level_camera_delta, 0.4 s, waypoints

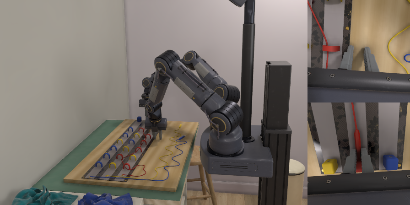R -52 631 2072, -4 98 -20, -97 0 22, 10. L 2 644 1774, 7 92 40, 97 2 -23, 21. Base. Camera 1478, -1 25 97, 100 3 0

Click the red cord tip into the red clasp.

R500500501503501500491 L499505498497499498501 B500500500
